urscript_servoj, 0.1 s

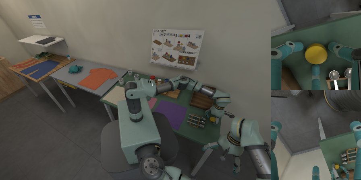R joints 97 43 -75 119 -124 132 120, 410 -192 197, 0 0 -100, 0 100 0, 142, tips 0 -82 147, 71 41 147, -71 41 147. L joints 90 14 -103 62 -113 92 -95, 619 92 15, 3 0 -100, -44 -90 -2, 59, tips 0 37 146, 33 -19 146, -32 -19 146. Torso joints 272. Base. Camera 17 -368 892, 5 75 -66, 98 -18 -13
servoj([1.6886, 0.7592, -1.3073, 2.0833, -2.1663, 2.3029, 2.0949]) # right
rq_move(0) # right
set_thumb([0.000, -0.082, 0.147]) # right
set_index([0.071, 0.041, 0.147]) # right
set_middle([-0.071, 0.041, 0.147]) # right
servoj([1.5645, 0.2378, -1.7984, 1.0844, -1.9747, 1.6045, -1.6570]) # left
rq_move(149) # left
set_thumb([0.000, 0.037, 0.146]) # left
set_index([0.033, -0.019, 0.146]) # left
set_middle([-0.032, -0.019, 0.146]) # left
set_torso([0.272])
set_base([0.000, 0.000, 0.0000])

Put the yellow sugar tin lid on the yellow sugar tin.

servoj([1.5621, 0.2395, -1.7968, 1.0862, -1.9749, 1.6008, -1.6551]) # left
rq_move(171) # left
set_thumb([0.000, 0.031, 0.145]) # left
set_index([0.026, -0.015, 0.145]) # left
set_middle([-0.025, -0.014, 0.145]) # left
